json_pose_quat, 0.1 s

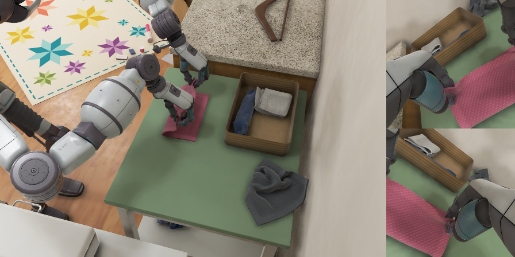R 740 8 84, -6 0 -100, 100 -1 -6, 0, tips 22 50 152, 30 71 154, 6 68 153. L 744 205 83, -6 0 -100, -100 7 6, 0, tips 22 -51 151, 30 -70 154, 6 -68 152. Camera 1004 -855 1079, -16 63 -76, 97 23 -1
{"right": {"position": [0.740, 0.008, 0.084], "rotation": [0.020, -0.711, -0.702, 0.021], "gripper": 0.000, "thumb": [0.022, 0.050, 0.152], "index": [0.030, 0.071, 0.154], "middle": [0.006, 0.068, 0.153]}, "left": {"position": [0.744, 0.205, 0.083], "rotation": [0.020, 0.681, -0.731, -0.021], "gripper": 0.000, "thumb": [0.022, -0.051, 0.151], "index": [0.030, -0.070, 0.154], "middle": [0.006, -0.068, 0.152]}}

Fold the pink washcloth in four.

{"right": {"position": [0.757, 0.008, 0.074], "rotation": [0.036, -0.711, -0.702, 0.036], "thumb": [0.023, 0.064, 0.147], "index": [0.030, 0.060, 0.150], "middle": [0.006, 0.066, 0.152]}, "left": {"position": [0.761, 0.205, 0.073], "rotation": [0.036, 0.681, -0.731, -0.037], "thumb": [0.024, -0.062, 0.147], "index": [0.030, -0.059, 0.150], "middle": [0.007, -0.066, 0.151]}}
